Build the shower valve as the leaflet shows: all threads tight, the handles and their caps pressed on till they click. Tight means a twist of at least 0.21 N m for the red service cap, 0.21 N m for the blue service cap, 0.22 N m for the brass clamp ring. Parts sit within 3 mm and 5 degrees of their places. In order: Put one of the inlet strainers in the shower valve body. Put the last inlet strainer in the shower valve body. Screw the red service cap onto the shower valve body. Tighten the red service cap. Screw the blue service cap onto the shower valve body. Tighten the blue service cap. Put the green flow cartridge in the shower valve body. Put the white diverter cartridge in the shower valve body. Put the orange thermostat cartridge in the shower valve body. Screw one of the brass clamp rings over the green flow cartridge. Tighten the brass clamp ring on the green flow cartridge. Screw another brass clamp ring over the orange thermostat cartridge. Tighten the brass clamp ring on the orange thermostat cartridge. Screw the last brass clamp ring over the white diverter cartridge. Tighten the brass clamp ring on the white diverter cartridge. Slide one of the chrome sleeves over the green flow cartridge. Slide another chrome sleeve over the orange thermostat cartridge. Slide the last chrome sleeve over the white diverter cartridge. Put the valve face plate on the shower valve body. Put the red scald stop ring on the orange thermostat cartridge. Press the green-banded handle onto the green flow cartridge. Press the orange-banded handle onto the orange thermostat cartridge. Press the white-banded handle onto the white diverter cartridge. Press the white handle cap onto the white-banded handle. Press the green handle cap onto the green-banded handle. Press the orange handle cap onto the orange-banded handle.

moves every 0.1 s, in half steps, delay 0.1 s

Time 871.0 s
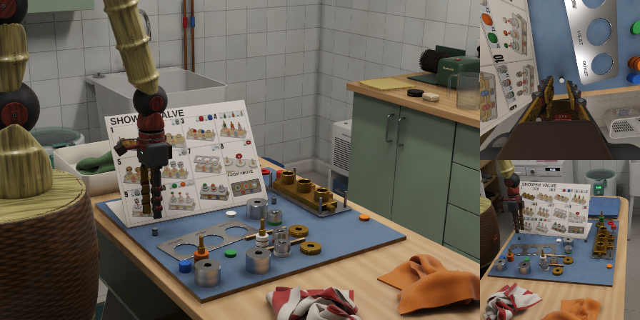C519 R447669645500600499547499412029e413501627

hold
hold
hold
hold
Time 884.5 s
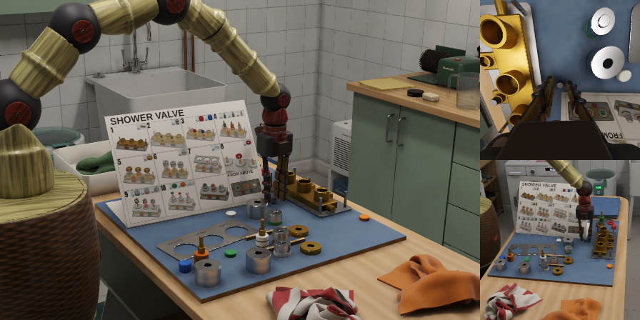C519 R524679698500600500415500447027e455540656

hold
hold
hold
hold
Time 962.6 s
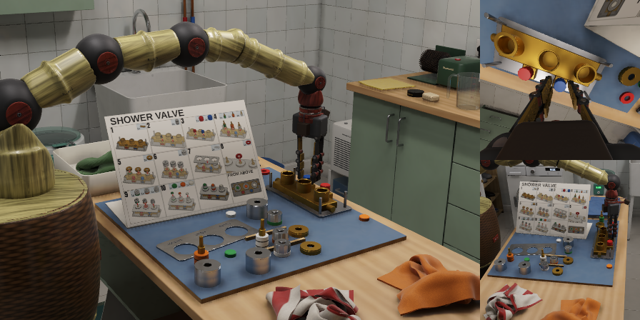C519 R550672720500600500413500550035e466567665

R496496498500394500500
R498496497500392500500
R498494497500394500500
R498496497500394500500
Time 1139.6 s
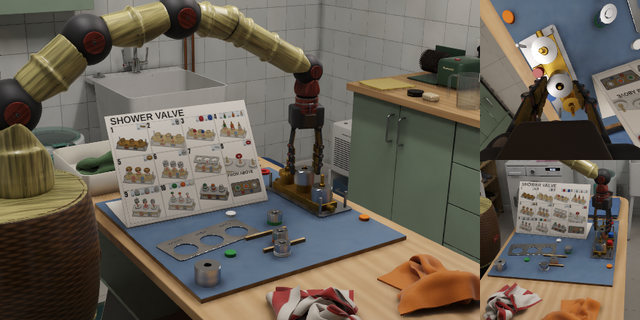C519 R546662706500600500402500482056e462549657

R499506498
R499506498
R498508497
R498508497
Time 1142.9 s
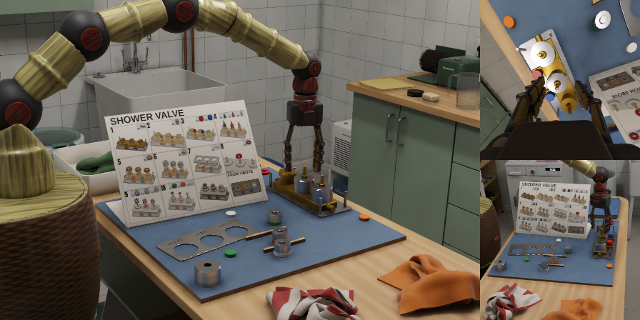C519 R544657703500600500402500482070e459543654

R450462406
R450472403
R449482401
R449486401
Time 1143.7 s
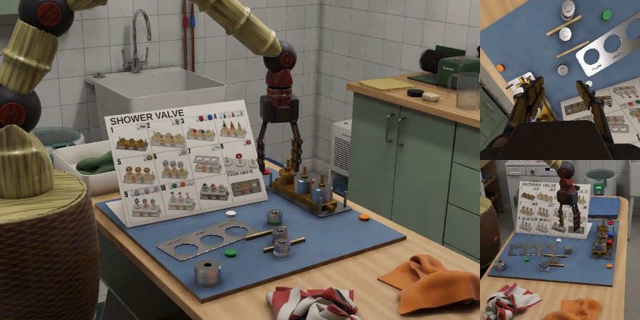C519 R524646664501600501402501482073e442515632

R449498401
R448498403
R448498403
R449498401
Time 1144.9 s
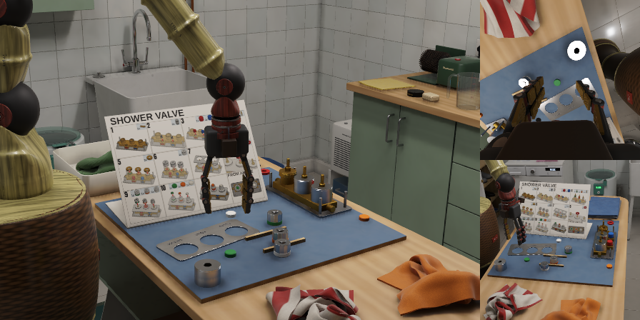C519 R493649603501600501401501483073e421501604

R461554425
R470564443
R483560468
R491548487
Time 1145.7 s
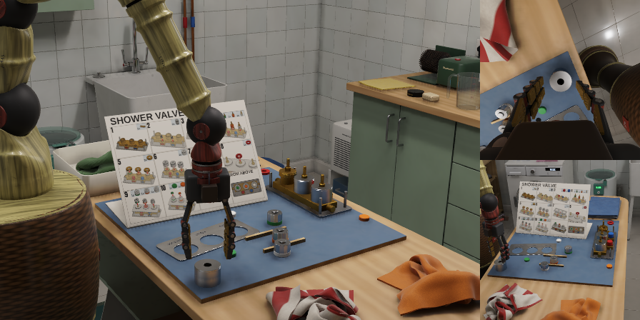C519 R484666585500600500401500483073e428508596

hold
hold
hold
R498496504
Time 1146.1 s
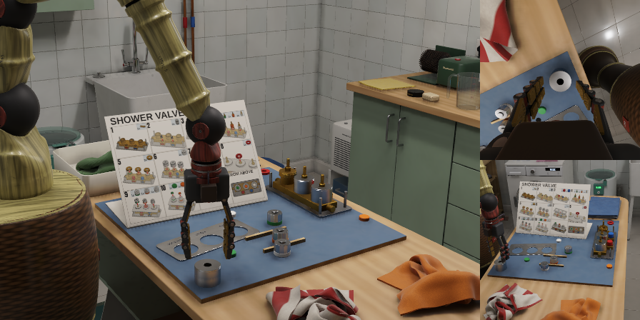C519 R484666585500600500401500483073e428508596

hold
hold
hold
R496512501
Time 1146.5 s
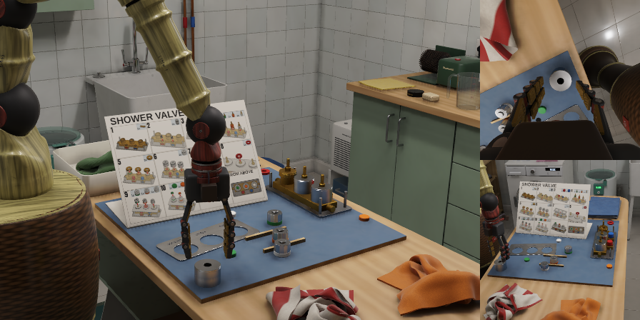C519 R484666586500600500401500483073e428508596

R496526501
R496534501
R497530499
R496520501
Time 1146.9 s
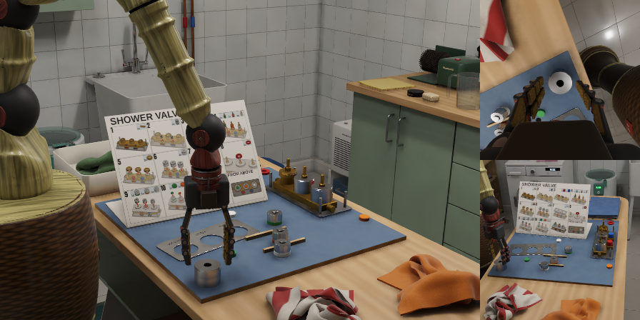C519 R484671585500600500401500483073e431511595

R496512501
hold
hold
hold
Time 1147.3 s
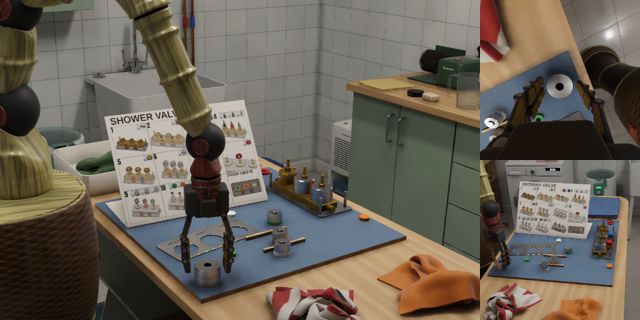C519 R483675585500600500401500483073e434513595

R498496501500500500473
hold
hold
hold
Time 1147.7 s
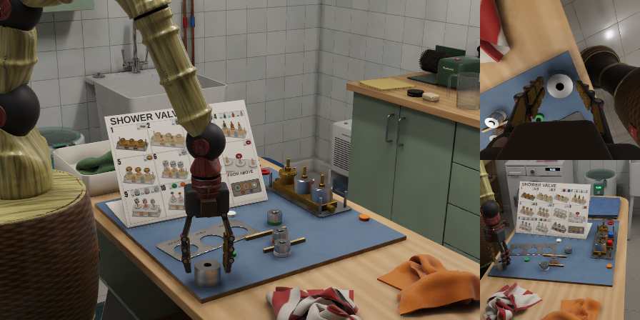C519 R483675585500600500401500483070e434513595

hold
hold
hold
hold
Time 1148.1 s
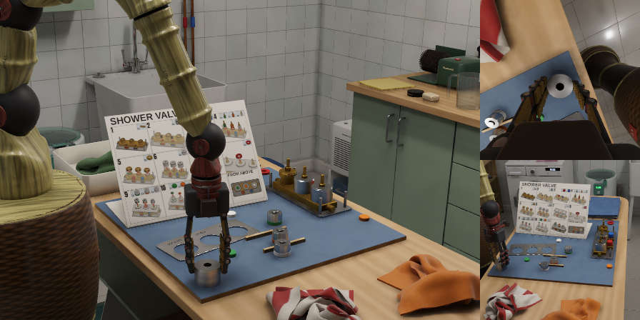C519 R483675585500600500401500483056e434513595

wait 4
R496496501
hold
hold
hold
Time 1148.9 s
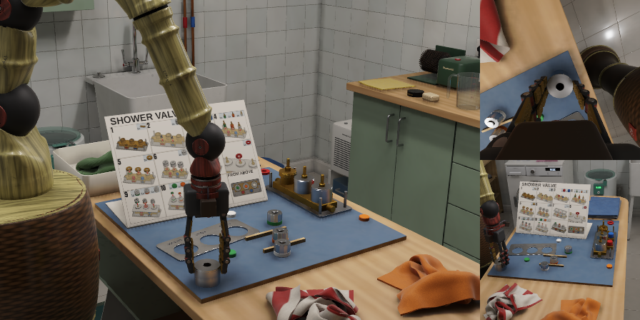C519 R483675585500600500401500483056e433513595

R497476502
R498450504
R502422513500502500500
R505408528
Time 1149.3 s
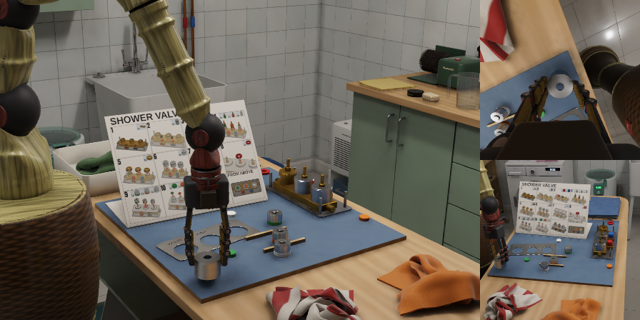C519 R483668586500600500401500483056e430510596

R517404549
R524416571
R531434588501502502500
R536450599
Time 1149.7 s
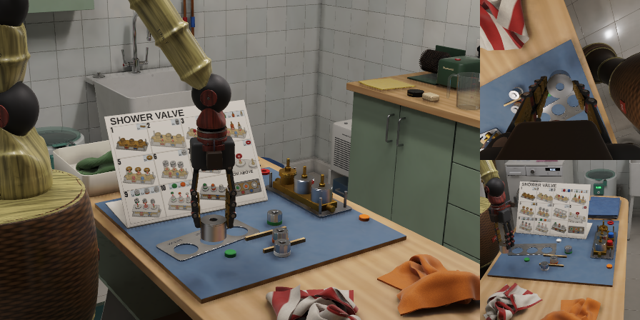C519 R487650597500600499401500484056e420501602

R537464603
R538474605
R538482608502502499500
R539488609
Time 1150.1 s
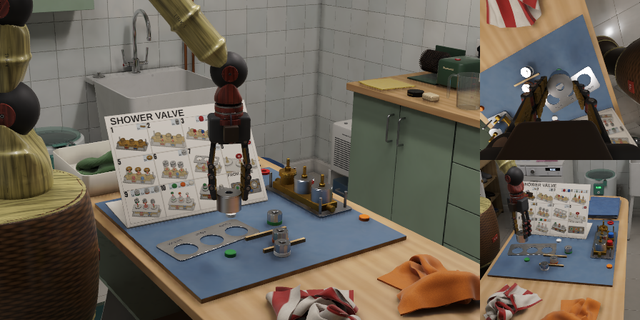C519 R496644619500600499401500485056e420500610

R539494609
R540496608
R540496608503502501500
R540498608
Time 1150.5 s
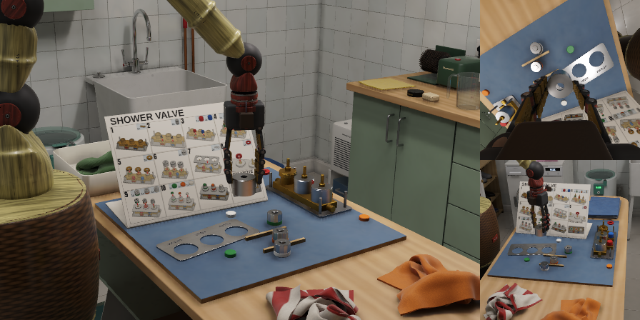C519 R504643641500600499401500486056e426503619

R540498608
R540498608
R538498608503502498500
R538498608
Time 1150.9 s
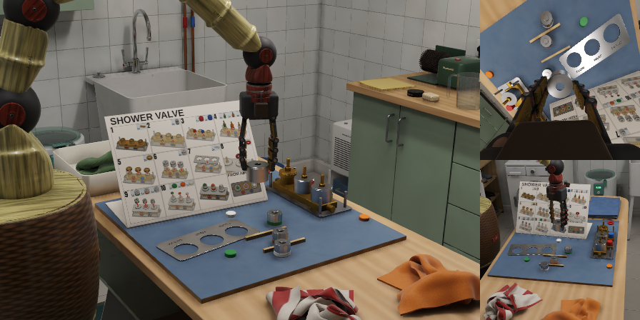C519 R513643664499600499401499487056e434509630

R539496607
R541498605
R541498605502502499500
R539500607
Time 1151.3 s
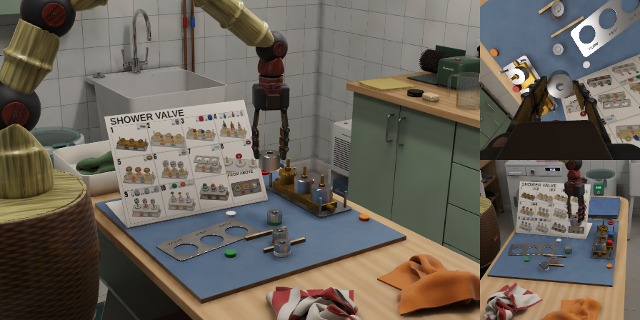C519 R521643687500600499401499487056e441517642

R538500605
R539500602
R539502599502502499500
R536506592
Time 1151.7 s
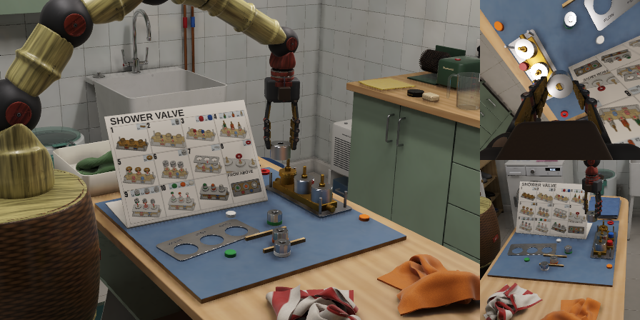C519 R530643710500600499401499488056e448529654

R526514567
R514516539503500498500
R505510514
hold
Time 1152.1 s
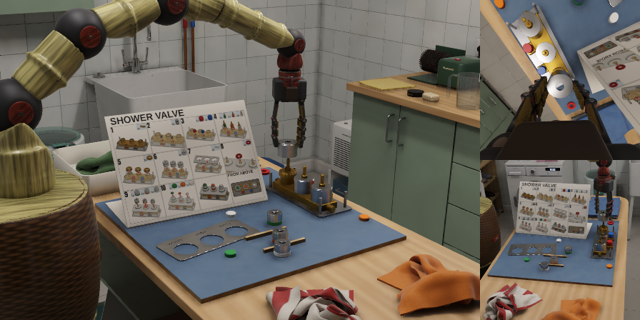C519 R535647723500600499401500489056e453541663

hold
hold
hold
hold
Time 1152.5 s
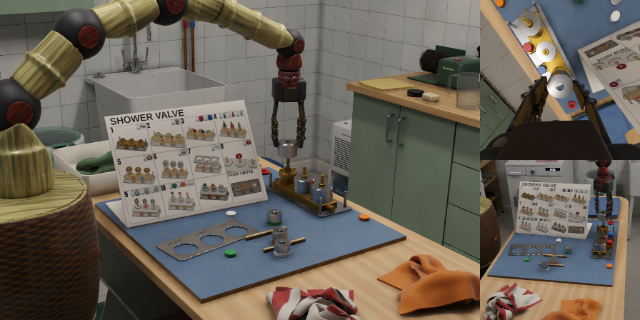C519 R535647723500600500401500489056e453542663

R499496496
R500496493
hold
hold
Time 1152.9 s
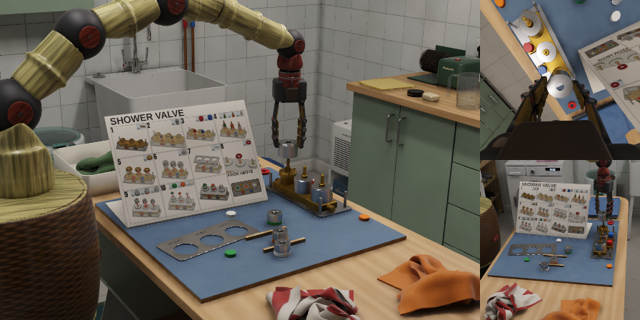C519 R535647723500600500401500489056e453542663

hold
R499512498
R500528500
R499538498
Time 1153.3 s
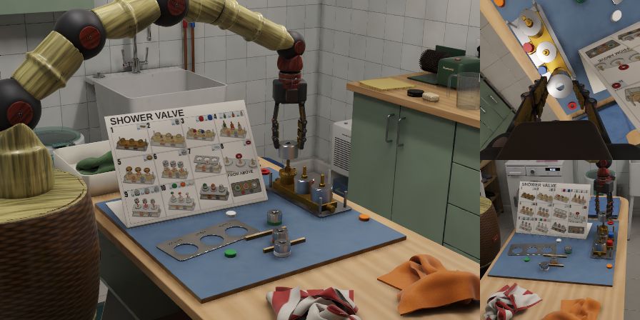C519 R535649723500600500401500489056e454542663

R499532498
R498520497
R498510497
hold
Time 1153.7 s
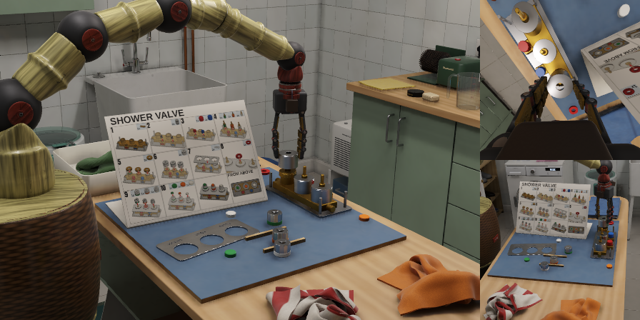C519 R535656723500600500401500489056e455546664

hold
R498496497
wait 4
R497494495
hold
hold
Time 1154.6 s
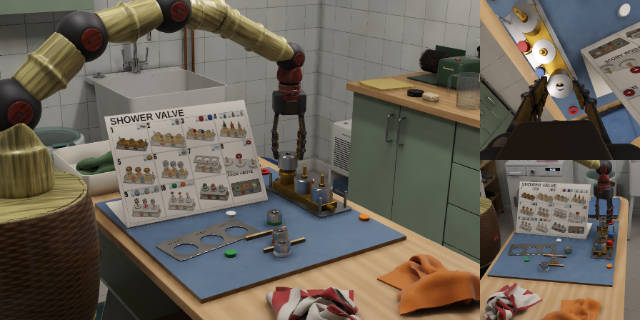C519 R535656723500600500401500489056e455546664

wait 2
R498498497
R498500497
R499502496
R501504497
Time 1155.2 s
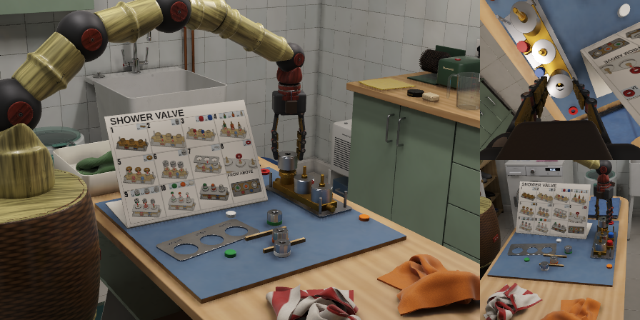C519 R535656723500600500401500489056e455546664

R499504498
R498506497
R498506497
R498508497
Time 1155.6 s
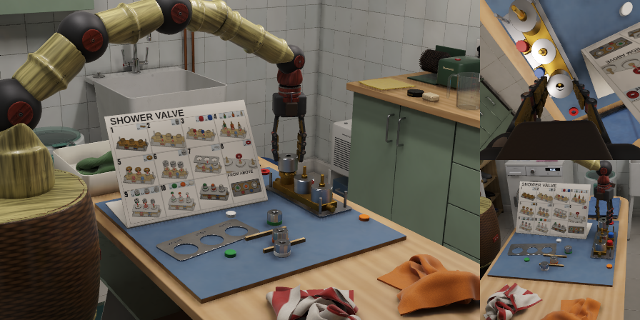C519 R535658723500600500401500489056e455547665

R498508497
R498510497
R498496497
hold
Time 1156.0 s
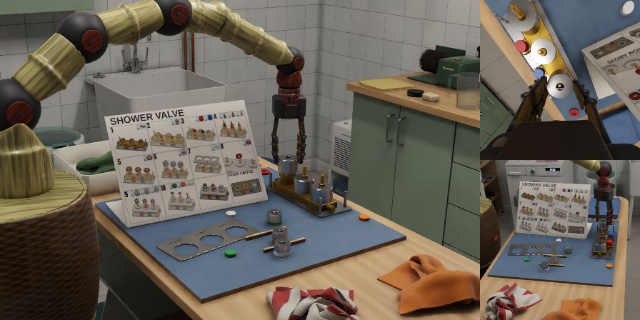C519 R535659723500600500401500489056e456548665

hold
hold
hold
hold
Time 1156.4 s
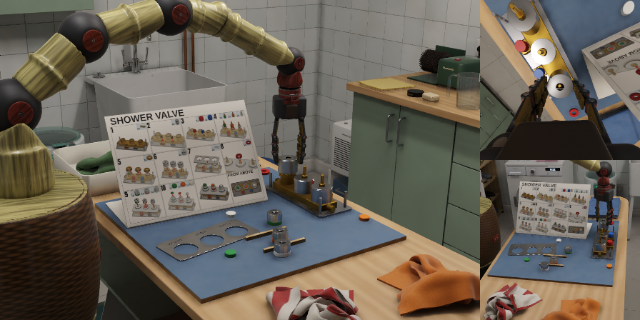C519 R535659723500600500401500489056e456548665

hold
hold
R499494496
hold
hold
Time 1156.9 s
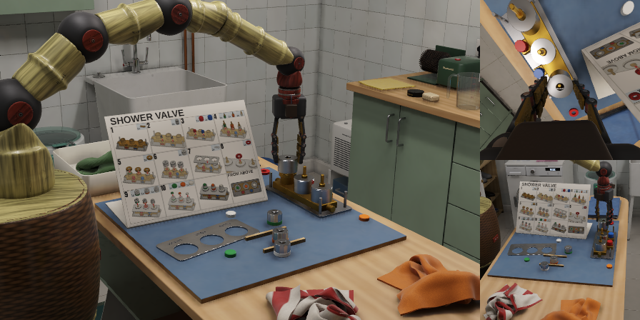C519 R535659723500600500401500489056e456548665

hold
R498498497
R498502497
R498506497
R498508497
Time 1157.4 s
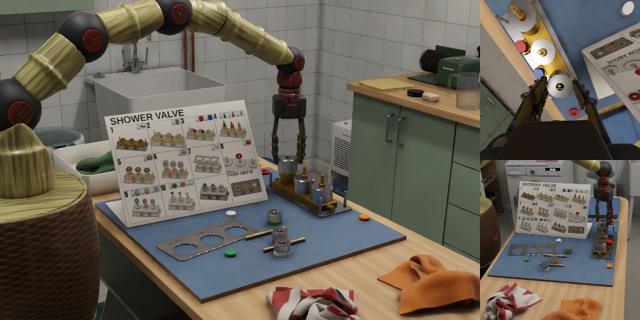C519 R535659723500600500401500489056e456548665

R498506497
R498506497
R498506497
R498506497
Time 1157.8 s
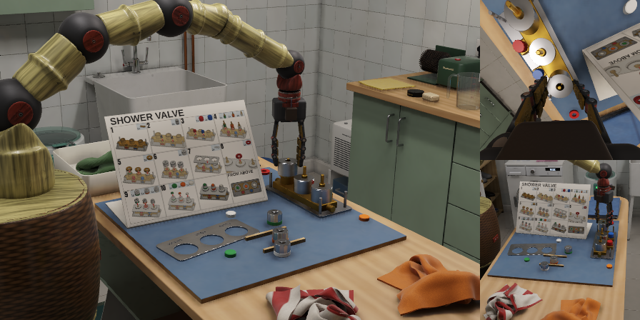C519 R535662723500600500401500489056e456549665

R498506497
R498506497
R498506497
R498506497
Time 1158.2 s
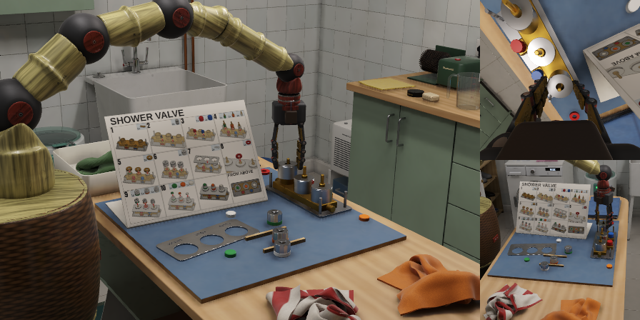C519 R535664723500600500401500489056e456550665

R498508497
R498508497
R498508497
R498508497
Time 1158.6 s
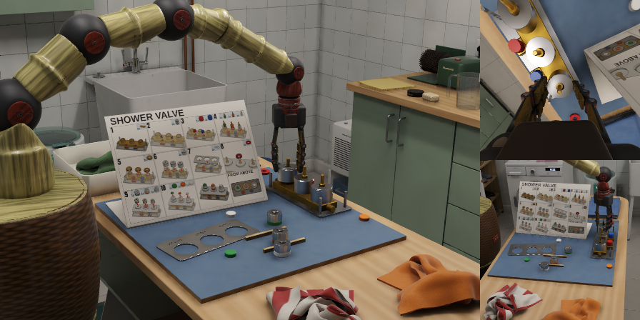C519 R535666723500600500401500489056e457551666

R496508498
R496506498
R496506498
hold
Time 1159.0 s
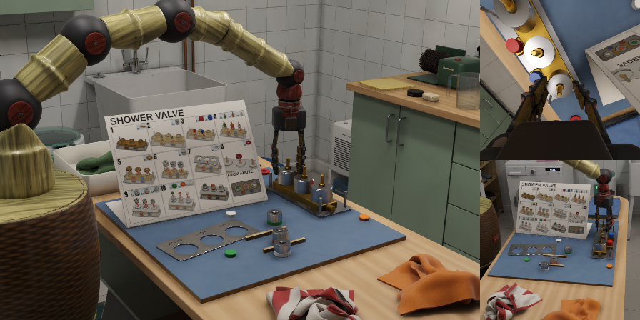C519 R535668723500600500401500489056e457552666

R498496497
hold
hold
hold
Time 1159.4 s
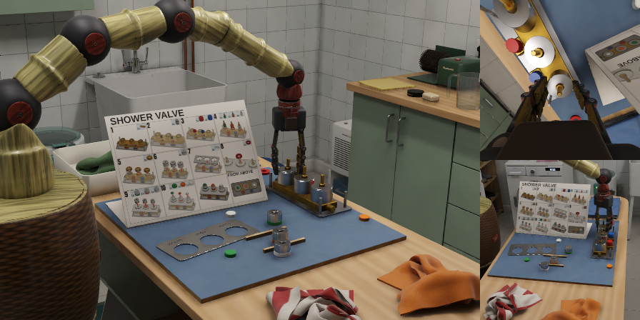C519 R535668723500600500401500489056e457553666

hold
hold
R496496498500500500510
hold
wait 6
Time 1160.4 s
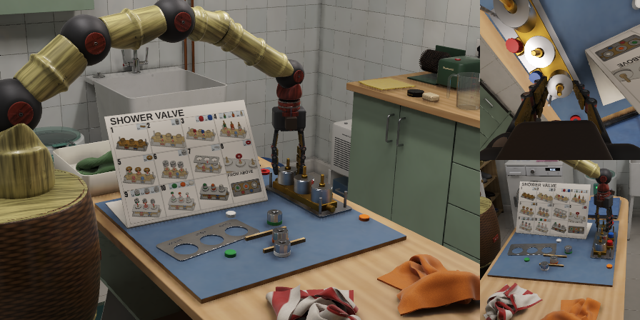C519 R535668723500600500401500489056e457552666

hold
hold
hold
R499480496
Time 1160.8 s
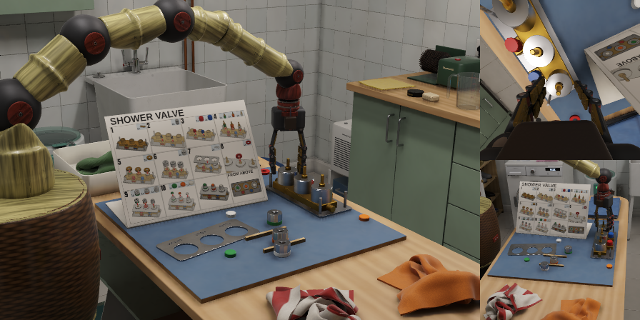C519 R535668723500600500401500489066e457552666

R499456496500500500540
R499424498500500500540
R498402497500500500540
R501386497500500500540
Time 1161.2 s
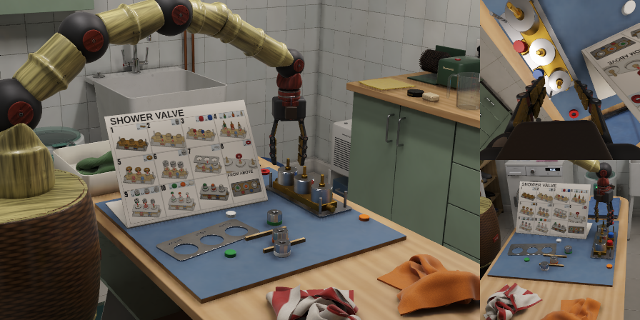C519 R535658723500600500401500489067e456548665

R501384494500500500540
R494396480500494500540
R482410459500484500540
R462444431499464503500
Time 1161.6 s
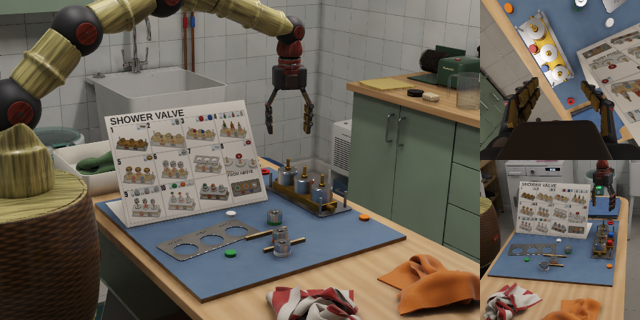C519 R534636721501600500401501486098e451537661

R449472411499446503500
R439494401498438501500
R438498399498436501500
R436498400498436501500
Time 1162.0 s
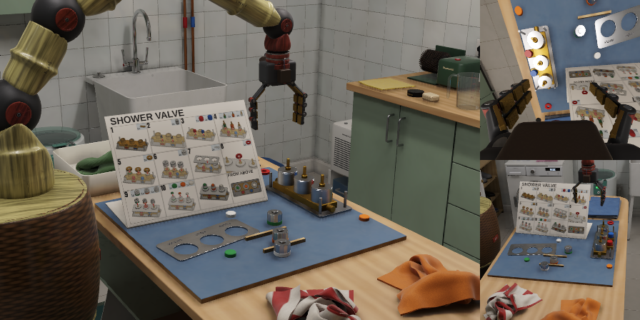C519 R524631703501600501414501450125e443521650

R438498402498436501500
R438498402498436501500
R436502400497436502500
R436506403497436502500
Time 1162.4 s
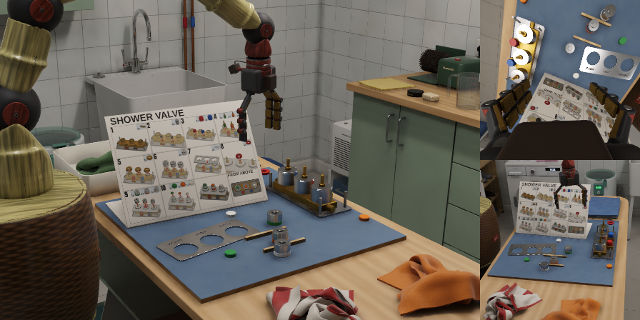C519 R511631682501600501446501416125e432509638

R438512402498436501500
R439518404498436501500
R440526405498436501500
R441538410498436501500
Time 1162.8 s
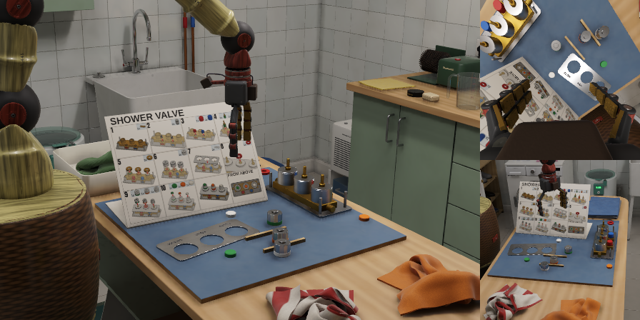C519 R498634662501600501491501400125e422501628

R443550413497436499500
R448562421497436499500
R454572430497436499500
R462586441498440501500
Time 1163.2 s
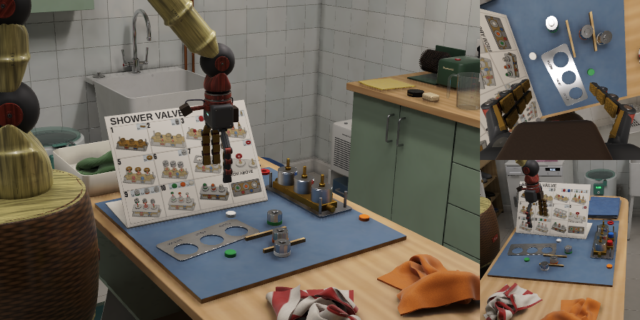C519 R487646645500600501537501407125e417500621

R468594454498444501500
R483598475497462499500
R498598497
R502580506
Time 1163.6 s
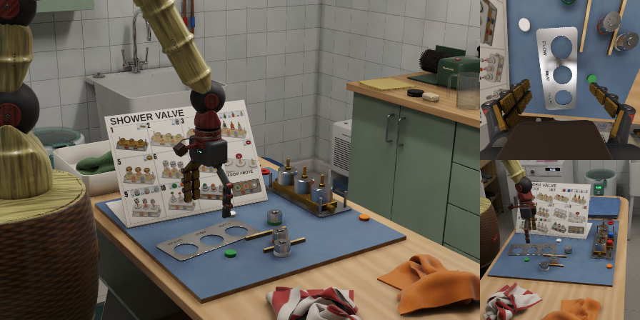C519 R482667637500600500566500425125e426507621

R501560504
R498530501
hold
hold
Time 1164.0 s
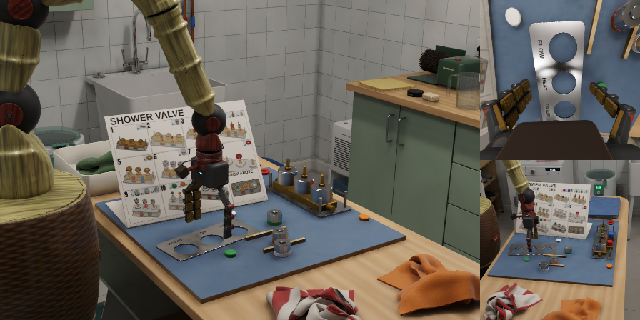C519 R482678638500600500566500425125e435515624

hold
hold
hold
R500498500
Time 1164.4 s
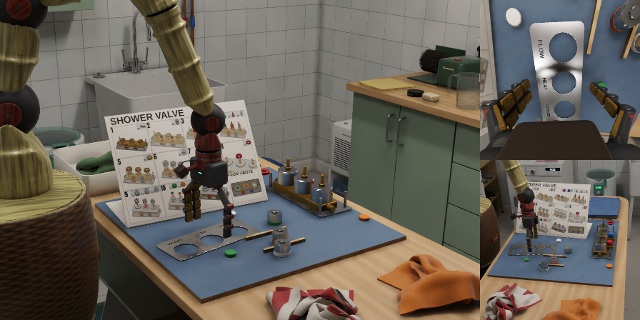C519 R482678638500600500566500425125e435515624

R501498502
hold
hold
hold
R496516498
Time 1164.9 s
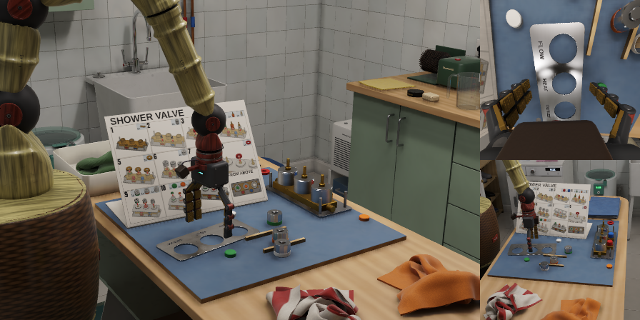C519 R482678639500600500566500425125e435516624

R493534497
R495534496
R498518497
hold
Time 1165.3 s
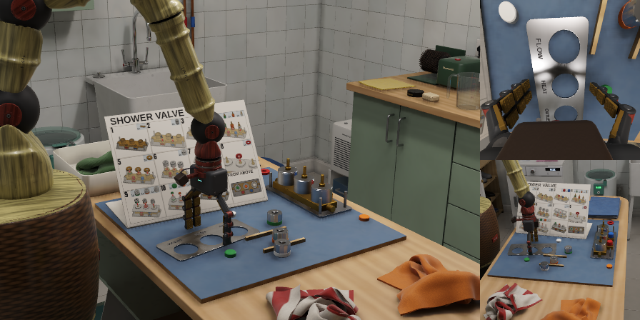C519 R482684639500600500566500425125e438519625

R496498498
hold
R499498498500500500474
hold
